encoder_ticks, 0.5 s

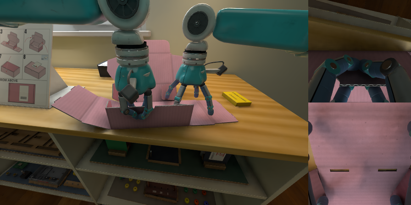R joints 66 30 -58 87 68 -96 -75, 485 -106 29, -1 0 -100, -75 66 0, 126, tips 0 -76 121, 76 0 121, 0 74 122, -76 0 121. L joints 78 28 -74 103 75 -88 48, 399 39 50, 5 0 -100, -75 66 -4, 0, tips 0 6 121, 8 0 122, 0 -7 123, -7 0 123. Torso joints 350. Base. Head 0 31. Camera 167 0 224, 86 0 -51, 0 -100 0
2804,2385,1383,3033,2825,959,1198,126,0,-76,121,76,0,121,0,74,122,-76,0,121,2938,2371,1204,3223,2904,1043,2599,0,0,6,121,8,0,122,0,-7,123,-7,0,123,350,0,0,2048,2047,2401

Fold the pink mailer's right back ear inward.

2829,2417,1411,3054,2861,922,1192,96,0,-57,123,52,0,123,0,51,124,-51,0,123,2931,2366,1194,3215,2895,1049,2600,0,0,-21,97,-30,0,81,0,32,78,33,0,78,350,0,0,2048,2048,2400
